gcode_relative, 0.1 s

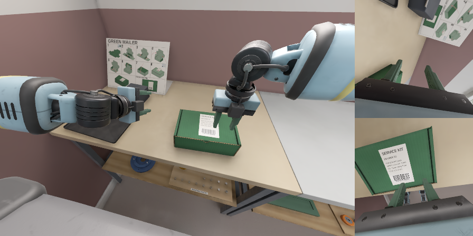R 500 -82 133, 0 1 -100, 3 -100 -1, 45. L 550 213 146, 85 -22 -48, 50 3 87, 60. Base. Head 12 45. Camera 203 18 435, 69 15 -71, 21 -98 0

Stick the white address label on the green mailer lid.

T1 G91 G1 X2.0 Y-27.4 Z6.4 A0.0 B0.0 C0.0 S49.0
